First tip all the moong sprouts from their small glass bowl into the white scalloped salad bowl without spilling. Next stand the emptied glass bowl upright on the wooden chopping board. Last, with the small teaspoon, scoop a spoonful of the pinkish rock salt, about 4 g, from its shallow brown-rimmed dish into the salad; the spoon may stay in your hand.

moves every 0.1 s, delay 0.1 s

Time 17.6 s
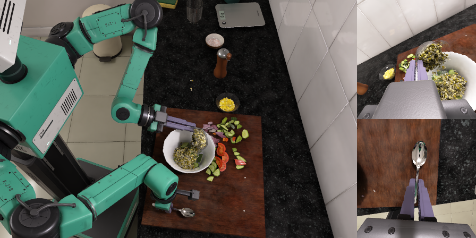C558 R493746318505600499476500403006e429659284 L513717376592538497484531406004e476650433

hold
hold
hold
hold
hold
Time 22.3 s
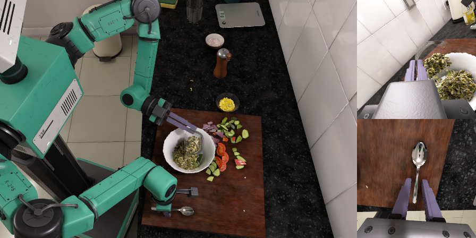C558 R492750318505600499492499400026e429660284 L514716372586510449452550428004e473653445

L499499498503513492500
L499499498502511494500
L499499499501507496500
hold
L498498499500501499500
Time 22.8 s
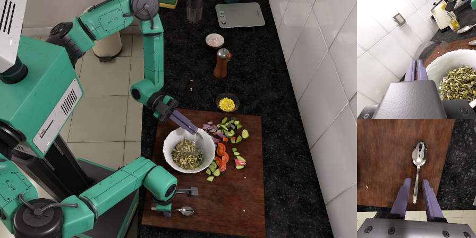C558 R492750318505600499492499400026e429660284 L514716372575503434445558440003e471652448

hold
L499499500
hold
hold
hold
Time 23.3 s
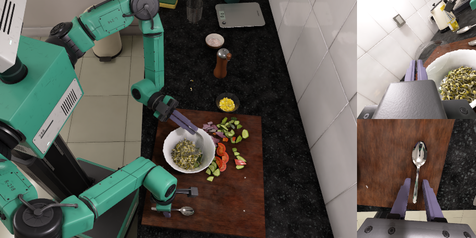C558 R492750318505600499492499400026e429660284 L514716371575503434445558440003e471652448

hold
hold
hold
hold
hold
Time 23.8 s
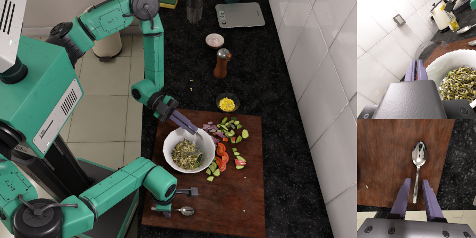C558 R492750318505600499492499400026e429660284 L514716371575503434445558440003e471652448

hold
hold
hold
hold
hold
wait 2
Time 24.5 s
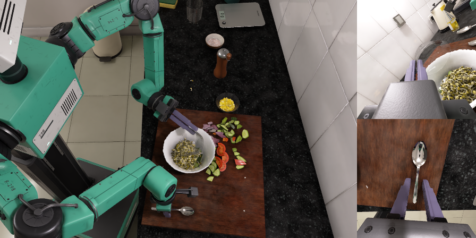C558 R492750318505600499492499400026e429660284 L514716371575503434445558440003e471652448

hold
hold
hold
hold
hold
hold
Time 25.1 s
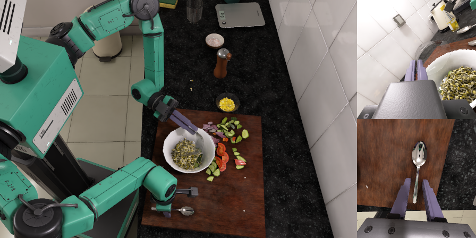C558 R492750318505600499492499400026e429660284 L514716371575503434445558440003e471652448

hold
hold
hold
hold
hold
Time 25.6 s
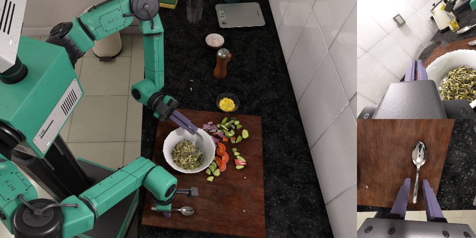C558 R492750318505600499492499400026e429660284 L514716371575503434445558440003e471652448

hold
hold
hold
hold
hold
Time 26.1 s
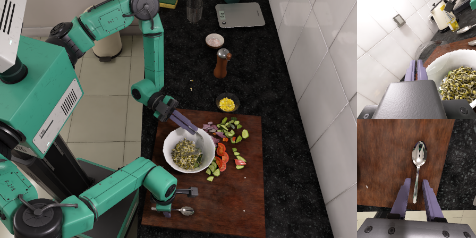C558 R492750318505600499492499400026e429660284 L514716371575503434445558440003e471652448

hold
hold
hold
hold
hold
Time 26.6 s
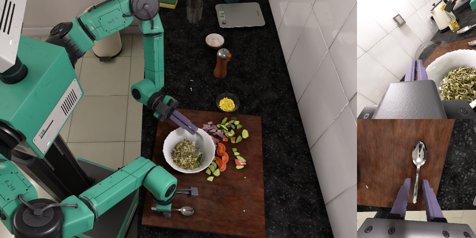C558 R492750318505600499492499400026e429660284 L514716371575503434445558440003e471652448

hold
hold
hold
hold
hold
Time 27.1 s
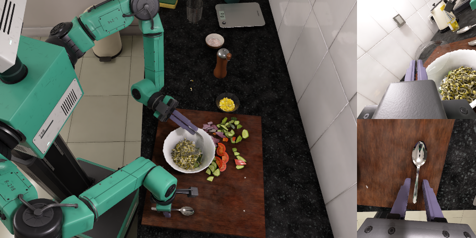C558 R492750318505600499492499400026e429660284 L514716371575503434445558440003e471652448

hold
hold
hold
hold
hold
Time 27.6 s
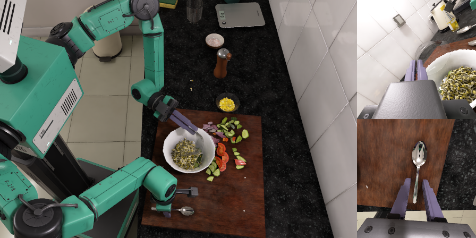C558 R492750318505600499492499400026e429660284 L514716371575503434445558440003e471652448

hold
hold
hold
hold
hold
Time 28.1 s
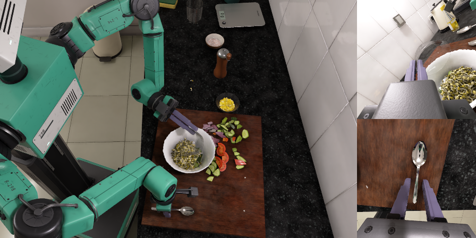C558 R492750318505600499492499400026e429660284 L514716371575503434445558440003e471652448

hold
hold
hold
hold
hold
hold
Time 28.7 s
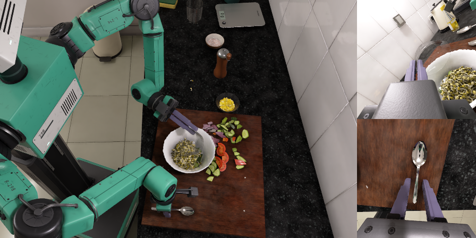C558 R492750318505600499492499400026e429660284 L514716371575503434445558440003e471652448

hold
hold
hold
hold
hold
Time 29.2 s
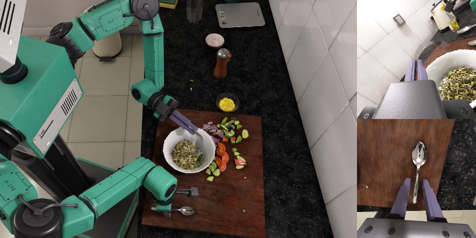C558 R492750318505600499492499400026e429660284 L514716371575503434445558440003e471652448

hold
hold
hold
hold
hold
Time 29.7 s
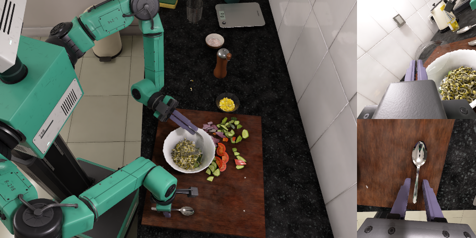C558 R492750318505600499492499400026e429660284 L514716371575503434445558440003e471652448

hold
hold
hold
hold
hold
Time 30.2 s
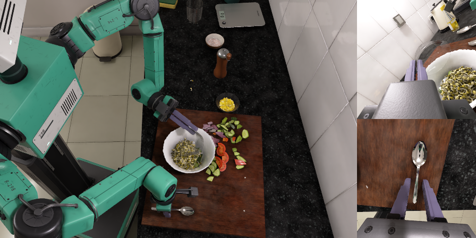C558 R492750318505600499492499400026e429660284 L514716371575503434445558440003e471652448

hold
hold
hold
hold
hold
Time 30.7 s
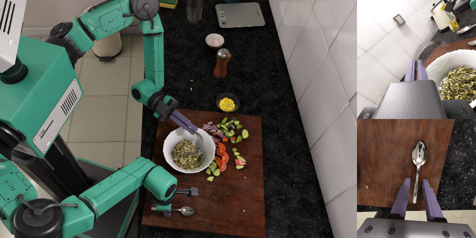C558 R492750318505600499492499400026e429660284 L514716371575503434445558440003e471652448

hold
hold
hold
hold
hold
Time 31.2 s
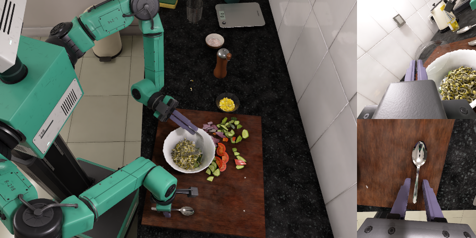C558 R492750318505600499492499400026e429660284 L514716371575503434445558440003e471652448

hold
hold
hold
hold
hold
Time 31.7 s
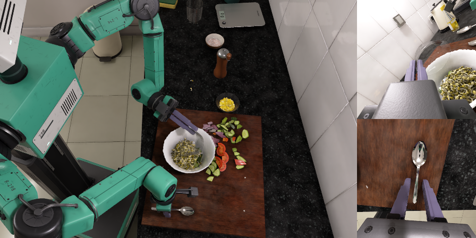C558 R492750318505600499492499400026e429660284 L514716371575503434445558440003e471652448

hold
hold
hold
hold
hold
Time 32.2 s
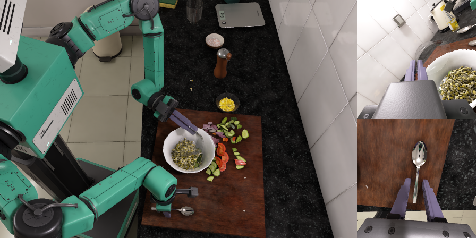C558 R492750318505600499492499400026e429660284 L514716371575503434445558440003e471652448

hold
hold
hold
hold
hold
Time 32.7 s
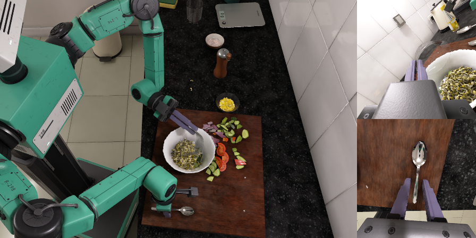C558 R492750318505600499492499400026e429660284 L514716371575503434445558440003e471652448

hold
hold
hold
hold
hold
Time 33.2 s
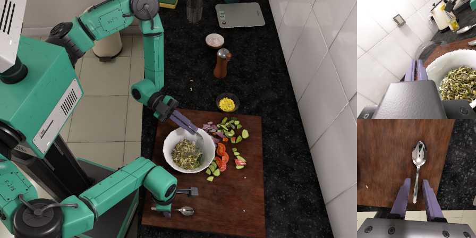C558 R492750318505600499492499400026e429660284 L514716371575503434445558440003e471652448

hold
hold
hold
hold
hold
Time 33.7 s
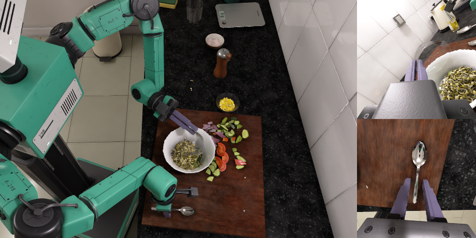C558 R492750318505600499492499400026e429660284 L514716371575503434445558440003e471652448

hold
hold
hold
hold
hold
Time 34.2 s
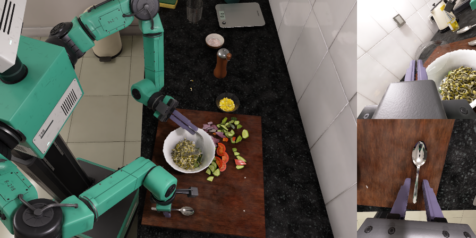C558 R492750318505600499492499400026e429660284 L514716371575503434445558440003e471652448

hold
hold
hold
hold
hold
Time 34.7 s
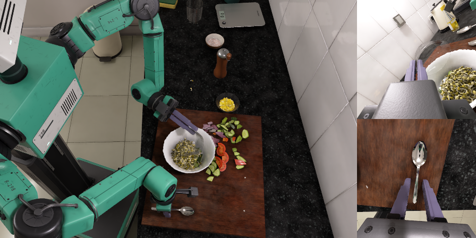C558 R492750318505600499492499400026e429660284 L514716371575503434445558440003e471652448

hold
hold
hold
hold
hold
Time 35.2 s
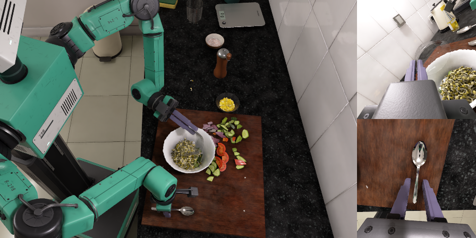C558 R492750318505600499492499400026e429660284 L514716371575503434445558440003e471652448

hold
hold
hold
hold
hold
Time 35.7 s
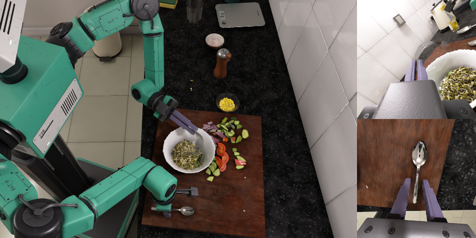C558 R492750318505600499492499400026e429660284 L514716371575503434445558440003e471652448

hold
R499491500 L499498500500499503500
R499483499500500498500 L499498501500498506500
R499483499500500492500 L498497502499496510500
R498487499499499487500 L497497503499495514500
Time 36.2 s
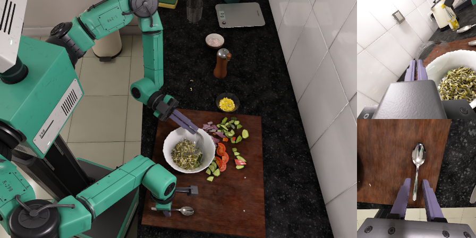C558 R492746318508600499492500400026e428659284 L514716372576507435443555439003e470651449

R498489499499499484500 L497497503499494516500
R499490500499500483500 L497497503499494517500e488483508
R500490500499500482500 L498497503499494518500
R500490500499500482500 L499498504499494518500
R499490501499500483500e480514486 L498498507498493518500
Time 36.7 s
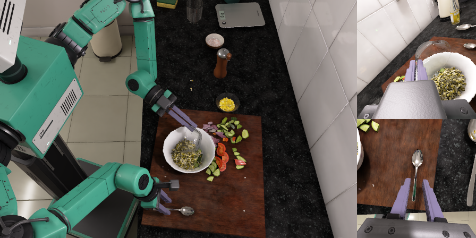C558 R492740318537593497493500400026e418657275 L513715373577531444436534431003e464643455

R499490500499500485500e481516487 L497498509499493518500
R499491500499499488500e486510492 L496498512499494517500
R499495500500499491500e490506495 L496498514499494517500
R500497500e495504498 L496498516499493518500
L496498516499493518500
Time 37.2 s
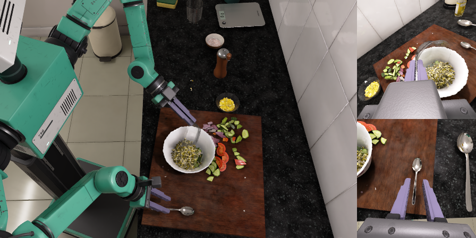C558 R492737318557582497493501400026e409663270 L512714379569554451437511423003e454634459

L496499516499493518500
L496499517499494517500
L495499519499494517500
L494501520499494518500
L494502521499493518500
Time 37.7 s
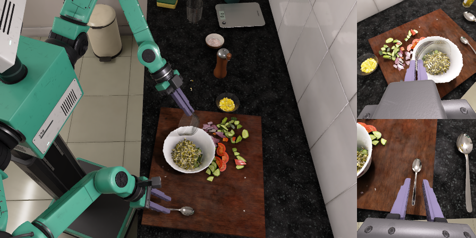C558 R492737318557582497493501400026e409663270 L510714388553573457446490416003e444625459

L494503522500493517500
L494504523500494518500
L494504522499494518500e501493490
L494504522499494518500e505498495
L494506522499494518500e508502498
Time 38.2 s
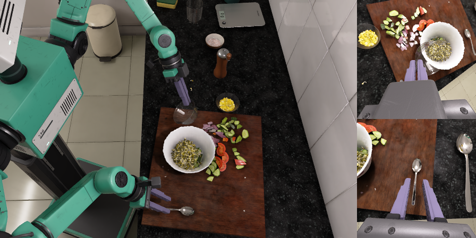C558 R492737318557582497493501400026e409663270 L507717400531587460463473411003e440618453

L494509520499494518500e513507500
L495512517499493518500e516511502
L495514514500493518500e520514501
R499499500 L496516512500494517500
L496519510499494517500
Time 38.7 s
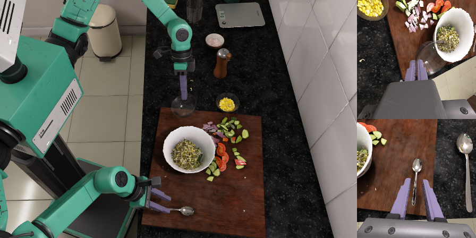C558 R492737318557582497493500400026e409663270 L505723409505592461485463409003e446622453

L496522508499494517500
L497527505499494516500
L498529502499494515500
L498526501499496511500
L498520500499498506500
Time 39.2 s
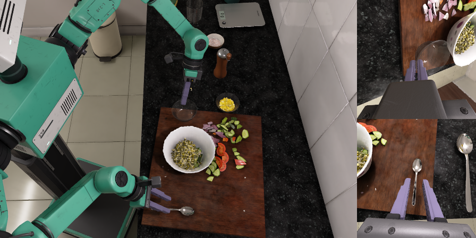C558 R492736318557582497493500400026e409663270 L504737413481589459506459409003e461632449

L498515499500499502500
L498511500500499501523
L498506500
hold
hold
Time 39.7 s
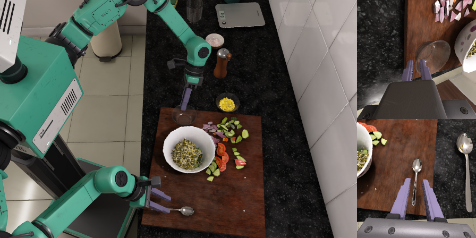C558 R492736318557582497493500400026e409663270 L504744413478588458510459409026e466639448

hold
hold
hold
hold
hold
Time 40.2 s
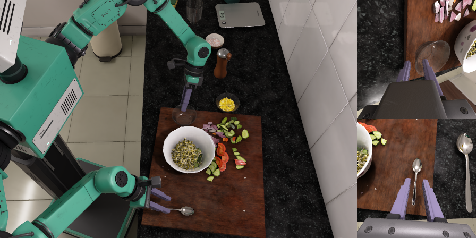C558 R492736318557582497493500400026e409663270 L504744413478588458510459409026e466639448

hold
hold
hold
hold
hold
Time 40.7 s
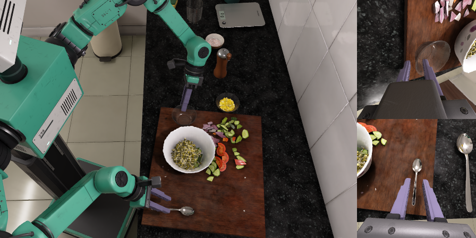C558 R492736318557582497493500400026e409663270 L504744413478588458510459409026e466639448

hold
hold
hold
hold
hold
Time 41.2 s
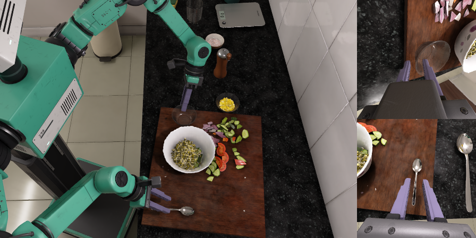C558 R492736318557582497493500400026e409663270 L504744413478588458510459409026e466639448

hold
hold
hold
hold
hold
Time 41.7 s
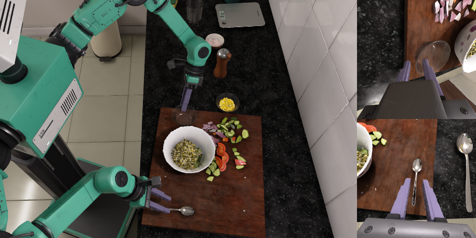C558 R492736318557582497493500400026e409663270 L504744413478588458510459409026e466639448

hold
hold
hold
hold
hold
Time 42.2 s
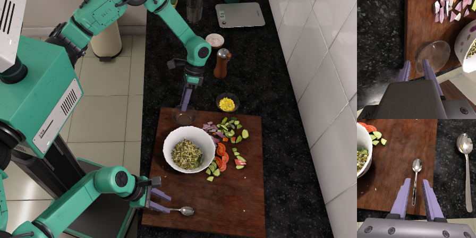C558 R492736318557582497493500400026e409663270 L504744413478588458510459409026e466639448

hold
hold
hold
hold
hold
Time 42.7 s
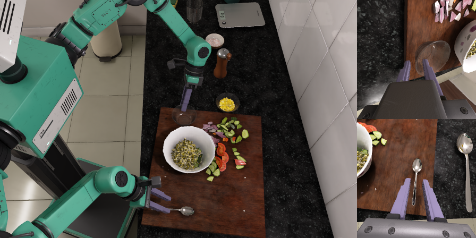C558 R492736318557582497493500400026e409663270 L504744413478588458510459409026e466639448

hold
hold
hold
hold
hold
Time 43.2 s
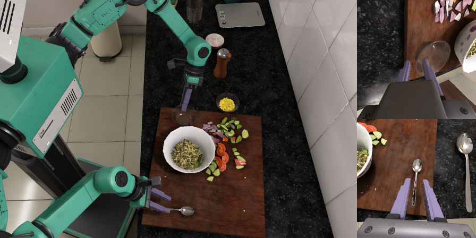C558 R492736318557582497493500400026e409663270 L504744413478588458510459409026e466639448

hold
hold
hold
hold
hold
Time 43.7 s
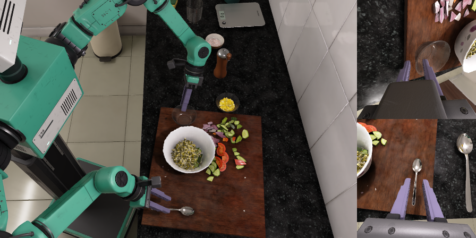C558 R492736318557582497493500400026e409663270 L504744413478588458510459409026e466639448

hold
hold
hold
hold
hold
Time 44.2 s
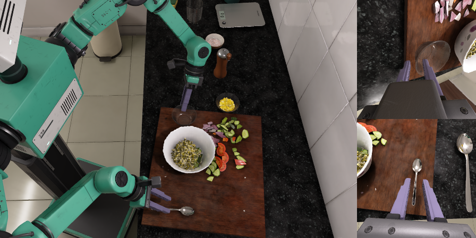C558 R492736318557582497493500400026e409663270 L504744413478588458510459409026e466639448

hold
hold
hold
hold
hold
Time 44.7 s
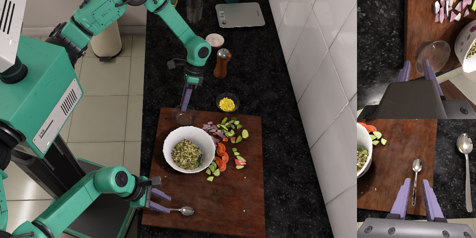C558 R492736318557582497493500400026e409663270 L504744413478588458510459409026e466639448

hold
hold
hold
hold
hold
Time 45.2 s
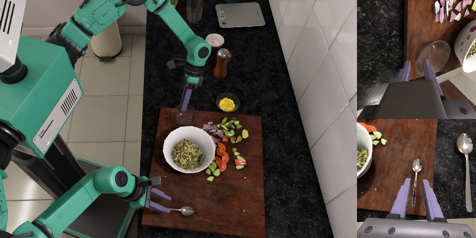C558 R492736318557582497493500400026e409663270 L504744413478588458510459409026e466639448

hold
hold
hold
hold
hold
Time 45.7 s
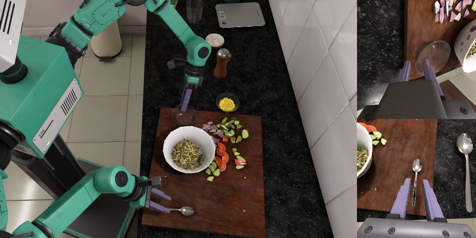C558 R492736318557582497493500400026e409663270 L504744413478588458510459409026e466639448

hold
hold
hold
hold
hold
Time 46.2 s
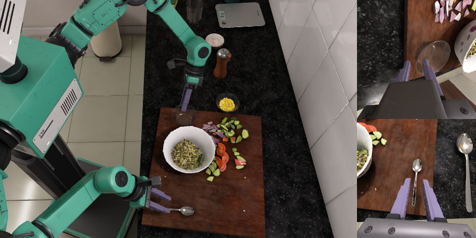C558 R492736318557582497493500400026e409663270 L504744413478588458510459409026e466639448

hold
hold
hold
hold
hold
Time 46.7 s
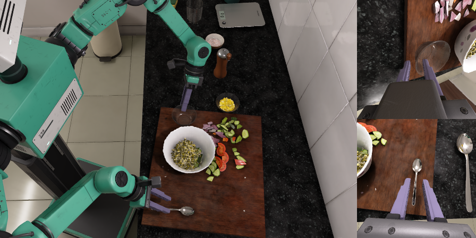C558 R492736318557582497493500400026e409663270 L504744413478588458510459409026e466639448

hold
hold
hold
hold
hold
